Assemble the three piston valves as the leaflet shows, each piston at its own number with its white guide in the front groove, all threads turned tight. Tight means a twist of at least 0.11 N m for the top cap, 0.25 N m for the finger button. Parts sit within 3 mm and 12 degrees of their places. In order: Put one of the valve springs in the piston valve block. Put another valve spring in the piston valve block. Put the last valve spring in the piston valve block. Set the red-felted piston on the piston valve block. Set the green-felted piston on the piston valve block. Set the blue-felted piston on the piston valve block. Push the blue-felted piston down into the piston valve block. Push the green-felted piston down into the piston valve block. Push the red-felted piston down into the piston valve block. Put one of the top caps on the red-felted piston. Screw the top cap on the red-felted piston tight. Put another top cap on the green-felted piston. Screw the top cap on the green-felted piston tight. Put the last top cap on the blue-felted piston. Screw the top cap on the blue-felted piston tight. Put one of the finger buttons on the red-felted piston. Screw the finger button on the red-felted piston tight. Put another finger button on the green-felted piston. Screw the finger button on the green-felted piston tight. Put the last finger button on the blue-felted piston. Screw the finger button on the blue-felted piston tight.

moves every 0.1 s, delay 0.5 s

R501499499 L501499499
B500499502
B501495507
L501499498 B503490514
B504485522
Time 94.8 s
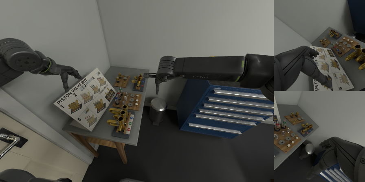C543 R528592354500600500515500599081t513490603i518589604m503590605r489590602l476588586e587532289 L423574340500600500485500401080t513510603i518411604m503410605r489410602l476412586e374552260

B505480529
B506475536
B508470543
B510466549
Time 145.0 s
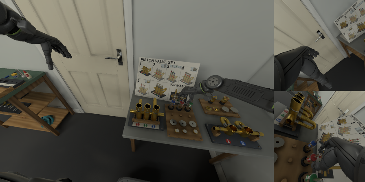C543 R574619353500600500420500560022t513515604i513563605m506536562r491534555l482532550e613556272 L423545340500600500485500401080t513510603i518411604m503410605r489410602l476412586e378533262

R498502495
hold
hold
hold
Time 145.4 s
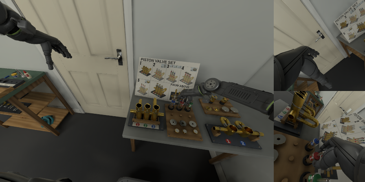C543 R574623352500600500419500558018t513518604i513561605m505536562r492534555l482533549e612558272 L423545340500600500485500401080t513510603i518411604m503410605r489410602l476412586e378533262

Rt500503500i500498500
Rt500505500i500496500
hold
Rt500504500i500496500
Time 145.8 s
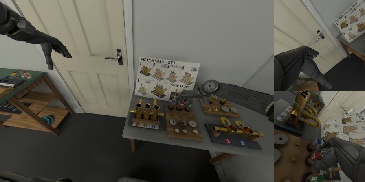C543 R573624351500600500418500558023t513515604i513564605m505536563r492534556l482533550e613558272 L423545340500600500485500401080t513510603i518411604m503410605r489410602l476412586e378533262

Rt500504500i500496500
hold
Rt500499500i500501500
Rt500507499i500493499m500500499r500500499l500500499
Rt501515496i501485496m500500497r500500497l500500498
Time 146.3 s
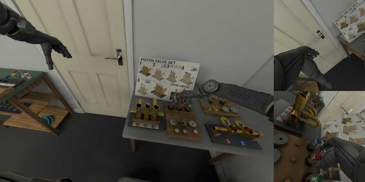C543 R573624351500600500418500558015t513520604i513560605m505536563r492534556l482533550e613558272 L423545340500600500485500401080t513510603i518411604m503410605r489410602l476412586e378533262

Rt502520494i503480494
Rm500500497l501500498
Rt502520493i503480493m500500497r500500498l501501498
Rr500500498
R500496499m500500497r500500498l500500498
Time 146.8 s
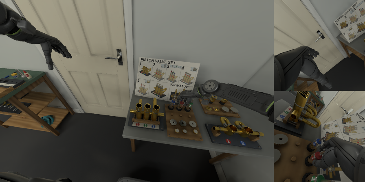C543 R573624351500600500418500558013t513521604i513558605m505536562r492534555l482533550e613558272 L423545340500600500485500401080t513510603i518411604m503410605r489410602l476412586e378533262

R500492499t502519494r500500498l500500498
R500487499
R500483499m500500498r500500498l500500498
R500477499500501500500
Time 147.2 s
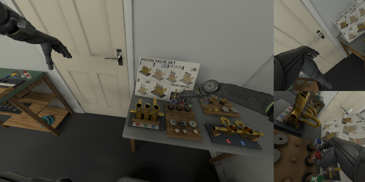C543 R573624351500600500418500558011t513523604i514557605m505536558r492534552l483533547e613558272 L423545340500600500485500401080t513510603i518411604m503410605r489410602l476412586e378533262

R499469499500503500500e502483496
R496457498500505500500m500501499r500501499l500501499e503477494
R491446496500507500500e502469494
R482439494500508500500
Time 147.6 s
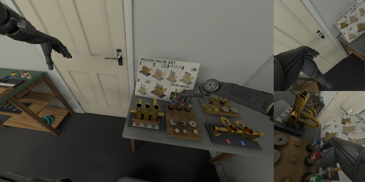C543 R573622351500600500418500558011t513523604i513557605m505536556r492534550l482534545e613557271 L423545340500600500485500401080t513510603i518411604m503410605r489410602l476412586e378533262

R473438492500508500500
R464442490500508500500m500501499r499501499l500501499
R456447488500508500500e490466501
R449454487500508501500e486465504
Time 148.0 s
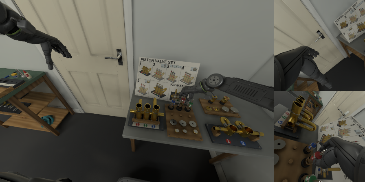C543 R572611351500600500420500561012t513523604i513557605m505537554r492534548l482534544e614550269 L423545340500600500485500401080t513510603i518411604m503410605r489410602l476412586e378532262

R444460485500508501500
R439468484500508501500
R437475483500508500500
R435482483500508500500e467466515
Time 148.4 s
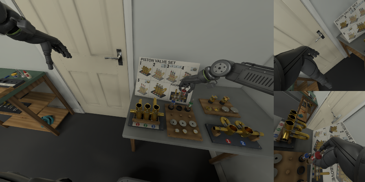C543 R563591349500600500427500568012t513523604i513557605m505538553r492535548l482535543e613538268 L423545340500600500485500401080t513510603i518411604m503410605r489410602l476412586e378533262

R433488482500508500500e462466516
R432496482500508501500e456468518
R433503481500508501500e452473519
R438512483500508501500e451478519
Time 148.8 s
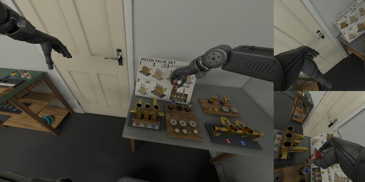C543 R544578344500600500433500575012t513523604i513557605m505538553r491535547l482535542e606527271 L423545340500600500485500401080t513510603i518411604m503410605r489410602l476412586e378533262

R446521484500508501500
R461529488500507501500
R477532492500505501500
R490528496
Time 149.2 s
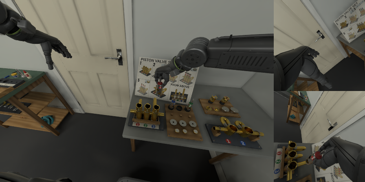C543 R521575339501600500441501580012t513523604i513557605m505538553r491535547l482535542e592516277 L423545340500600500485500401080t513510603i518411604m503410605r489410602l476412586e378533262

R498522498
R501512499
R501505498501501500500
Re496498500
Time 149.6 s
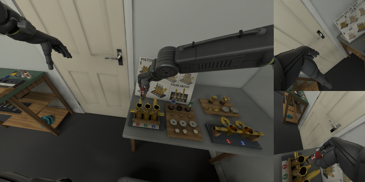C543 R504582334501600500448501585012t513523604i513557605m505538553r491535547l482535542e579512283 L423545340500600500485500401080t513510603i518411604m503410605r489410602l476412586e378532262

hold
hold
R501499499
hold
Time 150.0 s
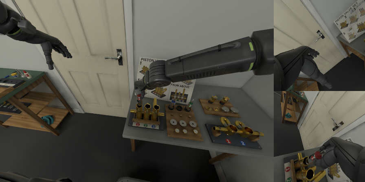C543 R502589334500600500449500586012t513523604i513557605m505538553r491535547l482535542e577515285 L424545340500600500485500401080t513510603i518411604m503410605r489410602l476412586e378533262

hold
hold
R500500498499500502500t502523492i504477492r500501500
R499500498499500503500t503528489i505472488
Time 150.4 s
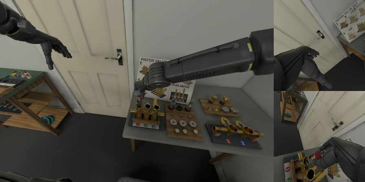C543 R502590334500600500450500586012t513523604i513557605m505538553r491535547l482535542e577514284 L424545340500600500485500401080t513510603i518411604m503410605r489410602l476412586e378532262

R500500498498500505500t503529488i504471487
R502500499499500505500i503471487
R503501499
hold
R501502499
R501503499t505530487
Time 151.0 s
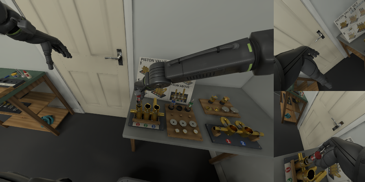C543 R502590334498600499450500586012t512523604i514557605m505538553r491536547l482535542e578515285 L423545340500600500485500401080t513510603i518411604m503410605r489410602l476412586e378533262

R501504499
R501505498
R501506498
R501507498
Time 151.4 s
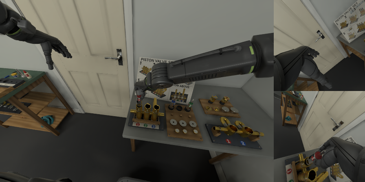C543 R502590334494600498450498586012t512523604i512557605m505538553r491536547l482535542e579516285 L423545340500600500485500401080t513510603i518411604m503410605r489410602l476412586e378533262

R501506499
R501505499
R501503499
hold
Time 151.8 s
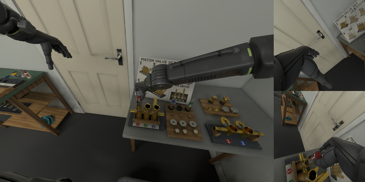C543 R502592334494600498450499587012t513523604i512557605m505538553r491536547l482535542e579517285 L423545340500600500485500401080t513510603i518411604m503410605r489410602l476412586e378533262

hold
hold
hold
hold
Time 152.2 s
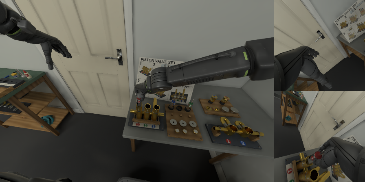C543 R502594334494600498450498586012t513523604i512557605m505538553r491536547l482535542e579518286 L423545340500600500485500401080t513510603i518411604m503410605r489410602l476412586e378533262

Rt503530487
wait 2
R501502498
R501505498
R501507499
R501507499
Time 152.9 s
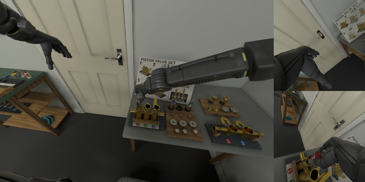C543 R502595334494600498450499586012t513523604i512557605m505538553r491536547l482535542e579518286 L423545340500600500485500401080t513510603i518411604m503410605r489410602l476412586e378533262

R501505499
hold
hold
hold
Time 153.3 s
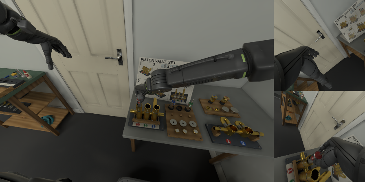C543 R502596334494600498450498586012t512523604i512557605m505538553r491536547l482535542e579519287 L423545340500600500485500401080t513510603i518411604m503410605r489410602l476412586e378533262

Rt502523492i504477492
Rt500508498i501492498
Rt500499500i500501500
R501501499t500499500i500501500
Rt500498500i500501500
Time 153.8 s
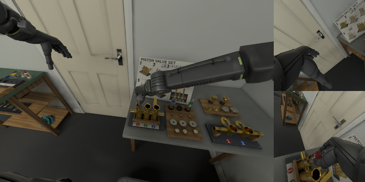C543 R502597334494600499450498586013t512522604i512558605m505538553r491536547l482535542e579520287 L423545340500600500485500401080t513510603i518411604m503410605r489410602l476412586e378533262

Rt500498500i500501500
Rt500493500i500505500m500500501r500499501l500499501
Rt500491500i500509500m500499505r500500503l501498502
Ri500507500m500500505r500498505l500499503
Rt501496500i501503500m500500505r500499503l501499505
Rm500500505r500498503
Rm500499504r500499503l500500503
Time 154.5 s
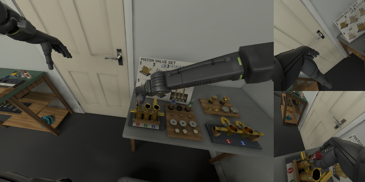C543 R502598334494600498450499586017t512520604i512560605m505538553r491536547l482535542e579520288 L423545340500600500485500401080t513510603i518411604m503410605r489410602l476412586e378532262

R501497498m500499503
R501490498l500500501e498492496
R501480498r500500502
R501471499500501500500
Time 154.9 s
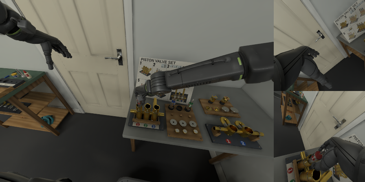C543 R502598334494600498450499586028t512512604i513567605m505538558r491534551l482533547e579520288 L423545340500600500485500401080t513510603i518411604m503410605r489410602l476412586e378533262

R501467499500502500500l500500501
R505471500500503500500
R511479501500504499500
R525490503500505499500l501499500e513494489
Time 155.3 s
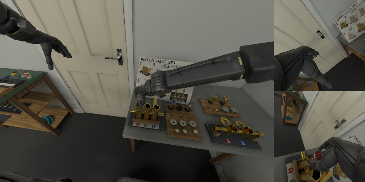C543 R503596334494600498450499587028t513511604i513567605m505537562r492533554l482533549e579518286 L423545340500600500485500401080t513510603i518411604m503410605r489410602l476412586e378533262

R539497506500506499500
R552503509500506499500
R561506511500506499500
R566509511500506499500e544522483
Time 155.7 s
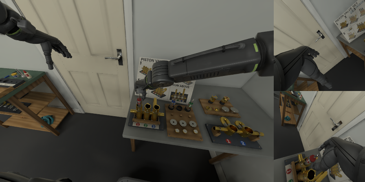C543 R503586334494600499452499588028t513511604i513567605m505537562r492533556l482533550e580514283 L423545340500600500485500401080t513510603i518411604m503410605r489410602l476412586e378532262

R567512511500506499500e544526482
R566513511500506498500e544533482
R566514511500506498500
R566515511500507498500e535533481
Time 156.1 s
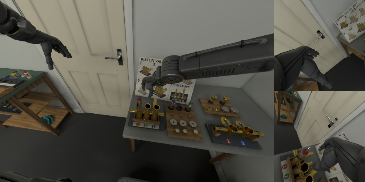C543 R516585337495600499458499591028t513511604i513567605m505537562r492533556l482532550e590515278 L424545340500600500485500401080t513510603i518411604m503410605r489410602l476412586e378532262

R566517511500507499500e531531480
R565518511500506499500
R565519511501506498500
R564522511501506498500
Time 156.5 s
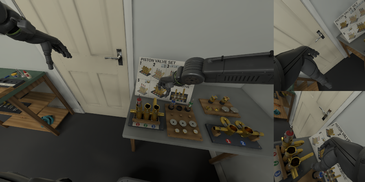C543 R538589341496600499464500593028t513511604i513567605m505537562r492533556l482532550e605525272 L423545340500600500485500401080t513510603i518411604m503410605r489410602l476412586e378533262

R562525511501506498500e514527489
R557529510500506499500
R550533509500506499500
R536535506500505499500
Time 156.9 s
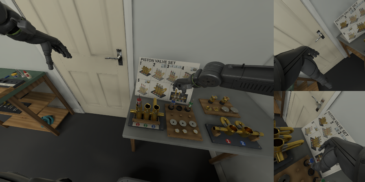C543 R560595345497600499471500596028t513511604i513567605m505537562r492533556l482532550e614534265 L423545340500600500485500401080t513510603i518411604m503410605r489410602l476412586e378533262

R522535503501504498500
R509529501
R503521499
R500512499500501500500
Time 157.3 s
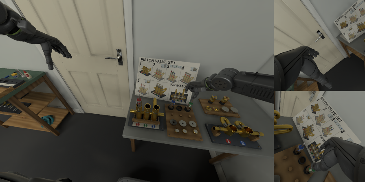C543 R580604349499600499478500597028t513511604i513567605m505537562r492533556l482532550e619543261 L423545340500600500485500401080t513510603i518411604m503410605r489410602l476412586e378533262

hold
R500501499
hold
hold
